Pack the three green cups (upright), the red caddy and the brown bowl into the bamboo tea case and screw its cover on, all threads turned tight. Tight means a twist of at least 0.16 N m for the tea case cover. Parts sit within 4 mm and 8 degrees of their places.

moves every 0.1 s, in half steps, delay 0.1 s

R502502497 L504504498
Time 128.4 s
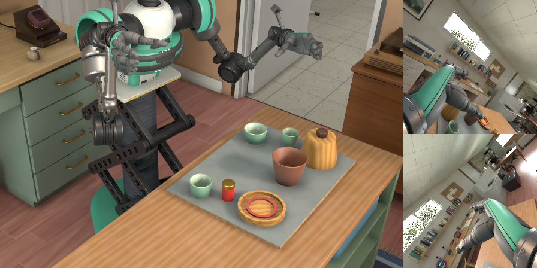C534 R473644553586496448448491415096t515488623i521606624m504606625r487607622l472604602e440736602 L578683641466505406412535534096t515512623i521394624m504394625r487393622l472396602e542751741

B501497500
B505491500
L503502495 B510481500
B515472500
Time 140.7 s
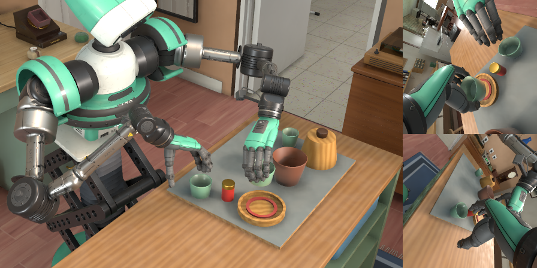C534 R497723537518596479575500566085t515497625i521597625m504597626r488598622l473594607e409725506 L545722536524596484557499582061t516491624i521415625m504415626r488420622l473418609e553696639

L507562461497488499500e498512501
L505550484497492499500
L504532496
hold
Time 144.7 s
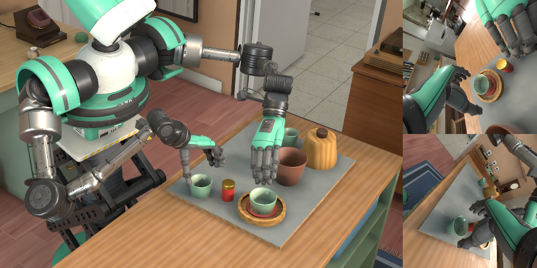C534 R507729548523596484566497575085t515497625i521597625m504597626r488598622l473594607e419728510 L552717544524596484552501585086t515504624i521403625m504403626r488402622l472402606e554695648

L549504616
L549510616
L549512616
L549512616501502502500
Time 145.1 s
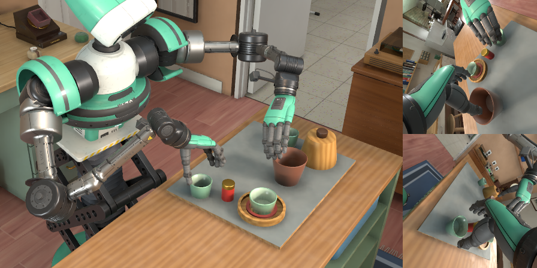C534 R507729549523596484566497575085t515497625i521597625m504597626r488598622l473594607e419728510 L560718566523596483553502585086t515504624i521403625m504403626r488402622l472402606e552695666

L549512616
L549512616
L551514615501500502500
L547522608499500503500
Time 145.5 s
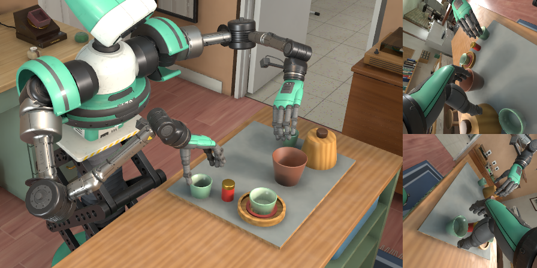C534 R507729549523596484566497575085t515497625i521597625m504597626r488598622l473594607e419728510 L571720595522596483553503585086t515504624i521403625m504403626r488402622l472402606e542691690

L542536593
L532546564501502502500
L519548533
L510536511
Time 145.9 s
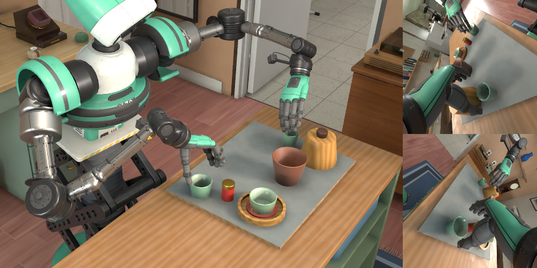C534 R507729549523596484566497575085t515497625i521597625m504597626r488598622l473594607e419728510 L577728610521596482554504584086t515504624i521403625m504403626r488402622l472402606e536688698

L505518502
L504506498
hold
hold
R499520498t500504500i500494501m500496500r500495500l500499501 L505502497
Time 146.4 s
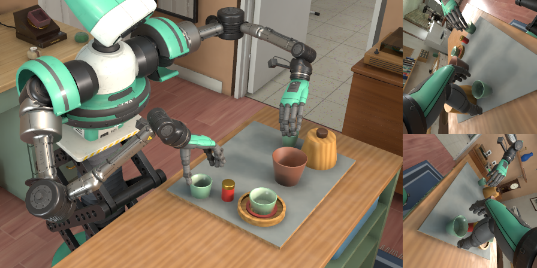C534 R507729549523596484566497575085t515497625i521597625m504597626r488598622l473594607e419728510 L577730610521596482554504584086t515504624i521403625m504403626r488402622l472402606e535688699

R496536497
R498538496t500504500i500495500m500495500r500495500
R501528497t500503500i500499500m500499500
R503518496t500516500i500493500m500496499
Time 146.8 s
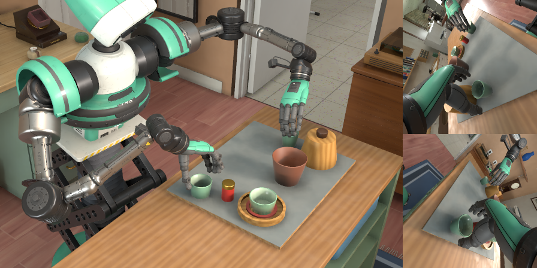C534 R506734548523596484566497575076t516501625i521591626m504593626r488593622l473593608e416730510 L577730610521596482554504584086t515504624i521403625m504403626r488402622l472402606e535688698

Rt500502500i500499500m500499500
R504504498t500511500i500494500m500495500
Rt499492499i500504499m500501500
Rt500499500i500499500m500498500r500497500l500493501
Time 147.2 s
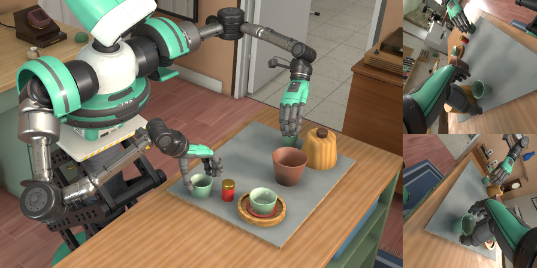C534 R506736548523596484566497575063t516511625i521587626m504589625r488592622l473593608e415731511 L577730610521596482554504584086t515504624i521403625m504403626r488402622l472402606e535688698

Rt500497500i500496500m500495500r500495500l500491502
Rt500499500i500495500m500495500r500495500l500492501
Ri500496500m500495500r500495500l500494500
Ri500495500m500495500r500495500l500496500
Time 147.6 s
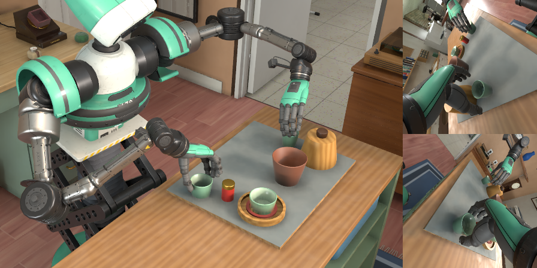C534 R506736548523596484566497575063t515507625i521584625m504585625r488587622l473584609e415731511 L577730610521596482554504584086t515504624i521403625m504403626r488402622l472402606e535688698

Rt500499500m500495500r500495500l500496500
Ri500495500m500495500r500495500l500495500
Ri500495500m500495500r500495500
Ri500495500m500495500r500495500l500495500
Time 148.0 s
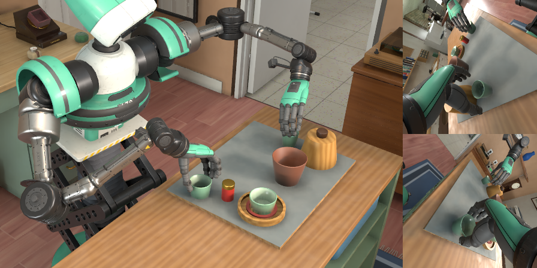C534 R506736548523596484566497575059t515505625i521579626m504580625r488581622l473578609e415731511 L577730610521596482554504584086t515504624i521403625m504403626r488402622l472402606e535688698

Ri500495500m500495500r500495500l500495500
Rt500505500i500499500m500500499r500494500l500499500
Rt500512500i500497499m500500499
Rt501517499i500495499m500499499
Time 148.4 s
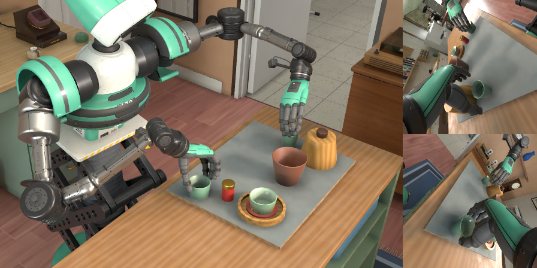C534 R506736548523596484566497575057t515505625i521576626m504577625r488574622l473574609e415731511 L577730610521596482554504584086t515504624i521403625m504403626r488402622l472402606e535688698

Ri500493499m500496500
R503498496t501515499i500490498m500493499r500498500l500498500
R503474496i499489498m500492499r500497500l500497500
R509446496500502500500t500514499
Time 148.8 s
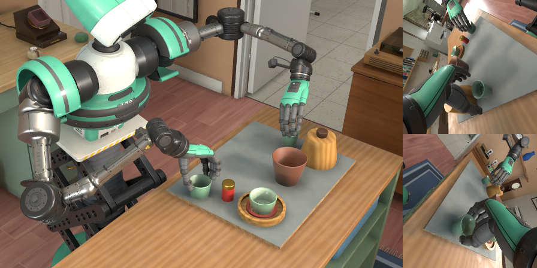C534 R506736548523596484566497575055t515508624i521577625m504578625r488572622l473574609e415731511 L577730610521596482554504584086t515504624i521403625m504403626r488402622l472402606e535688698

R528424488500504500500t500515499m500494499
R551418477500506500500
R579440465501506502500
R599470457500506500500
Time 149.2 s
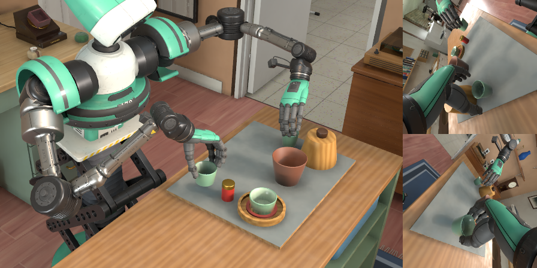C534 R513719545522596484568497573055t515507624i521577625m504577625r488570622l473572609e429722509 L577730610521596482554503584086t515504624i521403625m504403626r488402622l472402606e535688698

R610492452500506500500
R612502451499506498500
R603508455499506498500
R589512460
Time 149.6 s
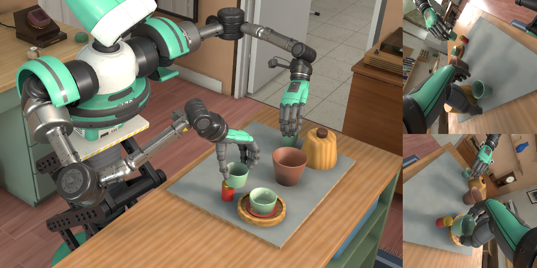C534 R535718536520596483571497570055t515507624i521577625m504577625r488570622l472572609e444715513 L577730610521596483554503584086t515504624i521403625m504403626r488402622l472402606e535688698

R565516470499504498500
R541520479
R523514488
hold
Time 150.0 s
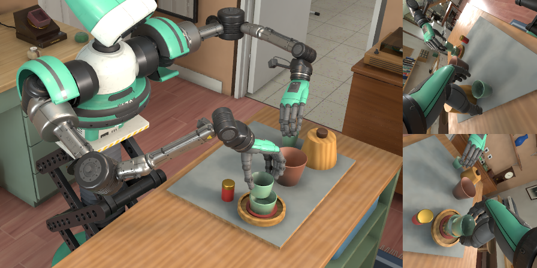C534 R546721531520596482573497569055t515507624i521577625m504577625r488570622l472572609e449712517 L577730610521596482554504584086t515504624i521403625m504403626r488402622l472402606e535688698

hold
hold
R507522501501500497500 L499516498t500497500i500503500m500502500r500502500l500499500
R510542506 L496530500t500492500i500508500m500508500r500508500l500503502
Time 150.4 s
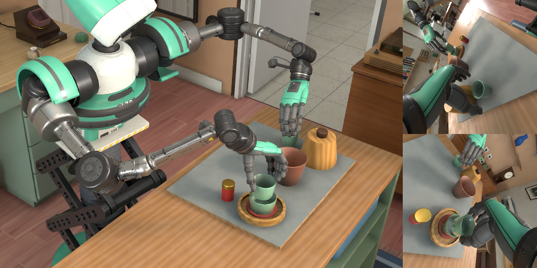C534 R546721531521596482573497569055t515507624i521577625m504577625r488570622l472572609e449713517 L577731610521596482554504584086t515504624i521403625m504403626r488403622l472402606e535688699

R509548504 L497532499t500494500i500504500m500502500r500505500l500505502
R507538501 L502524499t500495500i500502500m500501499r500505500l500507503
R505530497 L505514497t499499500i500502500m500502500l500499500
R505522497 Lt499496500i500504500m500505500r500505500l500502501
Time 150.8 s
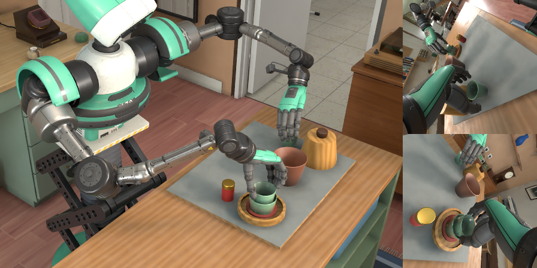C534 R547729532522596482573496569055t515507624i521577625m504577625r488570622l472572609e448717517 L576736610521596482554504584074t516497624i521409626m504406625r488409622l472406608e535688699

R505514497 Li500504500m500505500l500504501
Rt499515499i500490499 Li500503500m500505500
L504502498t500495500i500503500m500501500l500503501
Lt500499500i500501500m500502500
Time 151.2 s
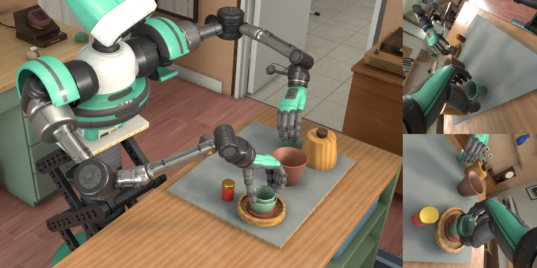C534 R547731532522596482573496569055t514507624i521576625m504577625r488570622l472572609e447718518 L576736610521596482554504584065t515493624i521413625m504413625r488413622l472411609e535688699

Rt500512500i500493499m500495499 Lt500496500i500502500r500505500l500506500
Rt500504500i500498500m500498500 Li500504500m500505500l500505500
Rt500499500i500501500m500501500r500501500l500501500 Lt500496500i500505500m500505500r500505500l500504500
Rt500499500i500502500r500502500l500502500 Lt500496500i500505500m500505500r500505500l500504500
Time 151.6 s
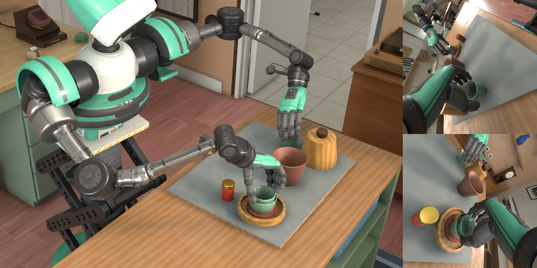C534 R547732532522596482573496569056t514507624i521577626m504578626r488570622l472572609e447718518 L576736610521596482554504584058t515489625i521417625m504416625r488418622l472416609e535688699

Rt500498500i500502500m500502500r500503500l500503500 Lt500496500i500505500m500505500r500505500l500505500
Rt500498500i500502500m500503500r500503500l500503500 Lt500496500i500505500m500505500r500505500
Rt501495500i500508500m500507500r500507500l500507500 Lt500496500i500505500m500505500r500505500l500504500
Rt501491500i500516500m500512500r500515500l500516499 Lt500496500i500505500m500505500r500505500l500505500
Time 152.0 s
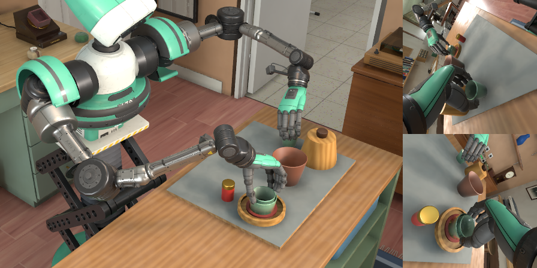C534 R547732532522596482573496569061t514504624i521579625m504581626r488573622l472575609e447718518 L576736610521596482554504584048t515485625i521422626m504422625r488423622l472421609e535688699

Rt502491500i500513500r500516500l500517498 Lt500501500i500500499m500505500r500505500
Rt501498500i500506500r500513500l500512498 Lt501497500i500502500m500501500l500504500
Rt500503500r500507500 Lt501491499i500504500l500502500
Rt500506500i500499500 Lt501484498i500507499m500501499
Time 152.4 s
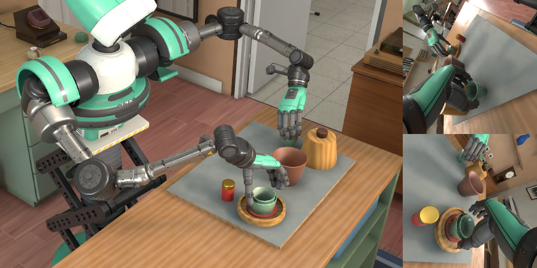C534 R547732532522596482573496569081t515497624i521593626m504592626r488591622l472594607e447718518 L576736610521596482554504584047t515486625i521424625m504424626r488429622l472426609e535688699

Li500508499m500503499
Lt501485497i499510498m500506498r500501500l500501500
R504500496503502501500 L504496498r500502500l500502500
R504484494516512501500 L503470496
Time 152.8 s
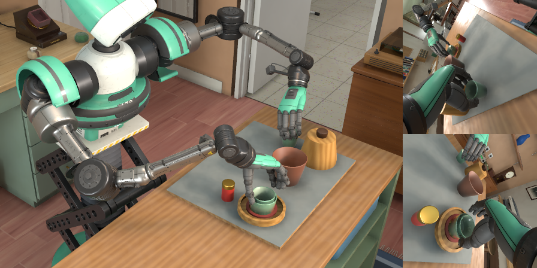C534 R547732532522596482573496568075t515502624i521592626m504592626r488592622l472594607e447718518 L576736610521596482554504584044t515483624i521423625m504424625r488430622l472427609e535688699

R502466490531524500500 L501438493
R493452481547534501500 L495412476
R480446470559542502500 L485402452
R469448460565546501500 L474422421
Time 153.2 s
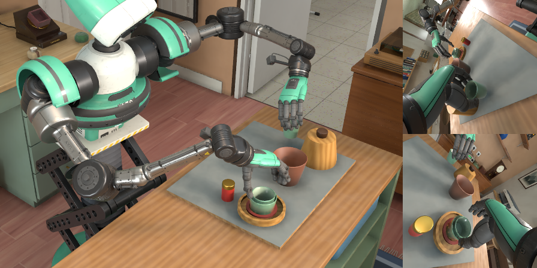C534 R545723531520598504584481550075t515502624i521592626m504592626r488592622l472594607e444720516 L574722607521596482554504584044t515483624i521424625m504424625r488431622l472429609e537689696

R462454456565546501500 L466452396501498502500e529504463
R460458455566546503500 L461478381e530502456
R459458458566546503500 L459488377
R458460461566546503500 L457494378t500485498m501505500
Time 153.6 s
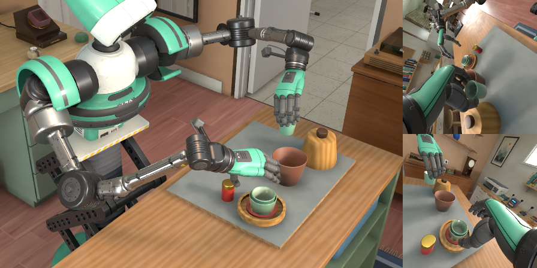C534 R537713524527587542595468505075t515502624i521592626m504592626r488592622l472594607e434727514 L566712585521596484553503585044t515483624i521424625m503424625r488431622l472429609e547692680

R458458461565546501500 L459494377
R457460459565546501500 L459492377
R456462461565544501500 L459494377e516490425
R458466465562542503500 L459494377
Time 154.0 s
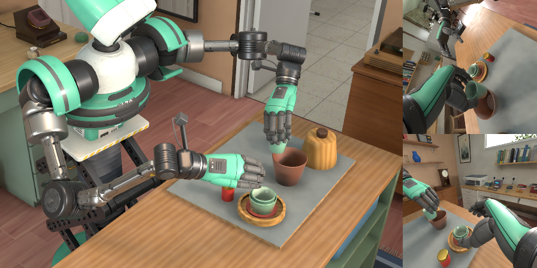C534 R528703517546561565588477459075t515502624i521592626m504592626r488592622l472594607e423735516 L556710560521596484553503584044t515483624i521424625m504424626r488431622l472429609e553693658

R462474468555538502500 L460500379
R472490476543528501500 L463516391
R483506484530518501500 L471536411
R496508491516510501500 L486548445498498501500
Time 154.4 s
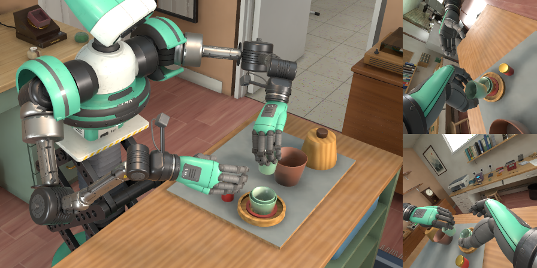C534 R520697512563537569575497434075t515502624i521592626m504592626r488592622l472594607e416740518 L547712537521596484553503585044t515483624i521424625m504424626r488431622l472429609e553694638

L498548474
L503532492
hold
hold
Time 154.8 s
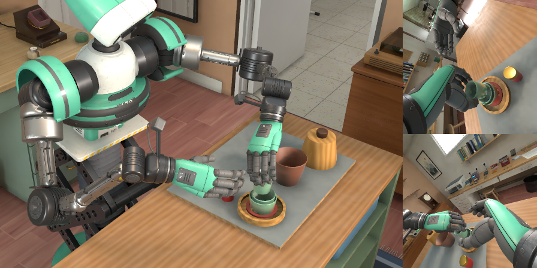C534 R520698511565534568573500431075t515502624i521592626m504592626r488592622l472594607e415740519 L546719532521596483553503585044t515483624i521424625m504424626r488431622l472429609e552697636

hold
hold
Rt500497500i500503500m500503500r500503500l500502499 L511522495497500499500e506494530
Rt500491500i500508500m500509500r500509500l500506497 L515540495
